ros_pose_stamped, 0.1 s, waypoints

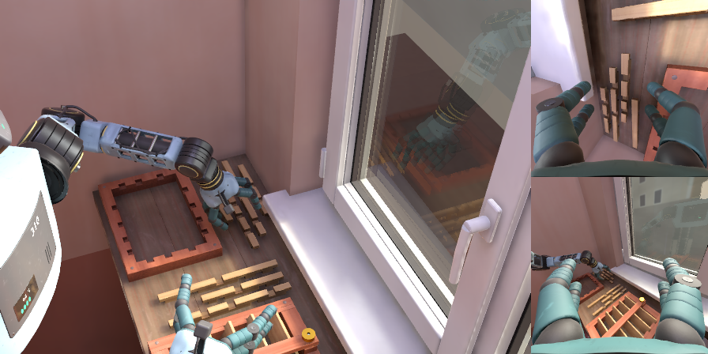R 448 -50 1220, 17 98 -7, 98 -17 -13, 112, tips 19 -66 131, 19 66 131, -19 66 131, -19 -66 131. L 367 476 885, 36 26 -90, -78 -44 -44, 74, tips 19 44 131, 19 -46 132, -19 -46 132, -19 46 131. Base. Camera 590 -692 2076, -10 73 -67, 99 15 1
right_pose: {position: {x: 0.4477, y: -0.0497, z: 1.2198}, orientation: {x: -0.590, y: -0.434, z: -0.490, w: 0.473}}
right_gripper: {position: 0.1117}
right_thumb: {thumb_x: 0.0186, thumb_y: -0.0658, thumb_z: 0.1312}
right_index: {index_x: 0.0186, index_y: 0.0657, index_z: 0.1312}
right_middle: {middle_x: -0.0186, middle_y: 0.0657, middle_z: 0.1312}
right_ring: {ring_x: -0.0186, ring_y: -0.0657, ring_z: 0.1312}
left_pose: {position: {x: 0.3669, y: 0.4763, z: 0.8846}, orientation: {x: -0.844, y: 0.486, z: -0.091, w: 0.207}}
left_gripper: {position: 0.0739}
left_thumb: {thumb_x: 0.0186, thumb_y: 0.0442, thumb_z: 0.1314}
left_index: {index_x: 0.0186, index_y: -0.0459, index_z: 0.1315}
left_middle: {middle_x: -0.0186, middle_y: -0.0459, middle_z: 0.1315}
left_ring: {ring_x: -0.0186, ring_y: 0.0460, ring_z: 0.1315}
base: {forward: 0.0000, left: 0.0000, turn_left: 0.000}

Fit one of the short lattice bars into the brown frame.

right_pose: {position: {x: 0.4479, y: -0.0500, z: 1.2201}, orientation: {x: -0.589, y: -0.434, z: -0.490, w: 0.474}}
left_pose: {position: {x: 0.3851, y: 0.4907, z: 0.8393}, orientation: {x: -0.864, y: 0.496, z: -0.041, w: 0.075}}
left_gripper: {position: 0.0402}
left_thumb: {thumb_x: 0.0186, thumb_y: 0.0253, thumb_z: 0.1315}
left_index: {index_x: 0.0186, index_y: -0.0287, index_z: 0.1316}
left_middle: {middle_x: -0.0186, middle_y: -0.0291, middle_z: 0.1316}
left_ring: {ring_x: -0.0186, ring_y: 0.0288, ring_z: 0.1315}
base: {forward: 0.0001, left: 0.0000, turn_left: 0.000}
